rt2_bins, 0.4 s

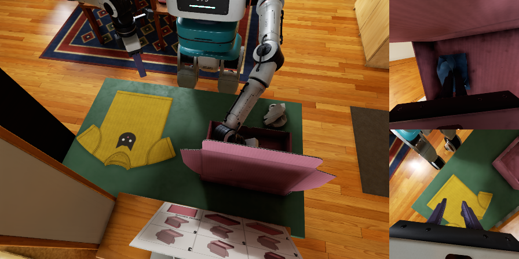R 410 -190 272, 0 0 -100, 82 57 0, 48. L 603 319 32, -6 57 -82, 8 -81 -58, 7. Base. Camera 968 180 903, -46 -15 -87, -22 97 -5

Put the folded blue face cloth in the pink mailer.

0 128 128 128 128 128 128 159 128 124 127 128 128 130 239 128 128 128
